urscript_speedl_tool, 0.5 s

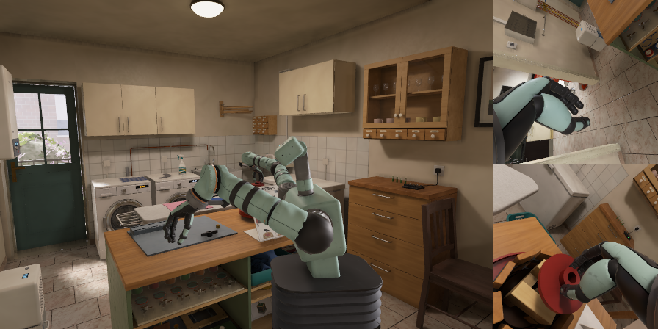R 70 371 1996, 0 100 0, 74 0 67, 27, tips 13 21 104, 18 60 105, 3 59 105. L -199 304 784, -19 93 -30, 86 1 -51, 15, tips 13 -26 105, 17 -54 105, 4 -53 105. Base. Camera 1474, 0 12 99, 100 1 0

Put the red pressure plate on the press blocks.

speedl(in_tool([0.001, -0.002, 0.096, 0.00, 0.00, 0.00]), a=5) # right
rq_move(218) # right
set_thumb([0.000, 0.000, 0.000]) # right
set_index([0.000, 0.000, 0.000]) # right
set_middle([0.000, 0.000, 0.000]) # right
speedl(in_tool([0.000, 0.000, 0.000, 0.00, 0.00, 0.00]), a=5) # left
rq_move(208) # left
set_thumb([0.000, 0.000, 0.000]) # left
set_index([0.000, 0.000, 0.000]) # left
set_middle([0.000, 0.000, 0.000]) # left
set_base([0.000, 0.000, 0.000])
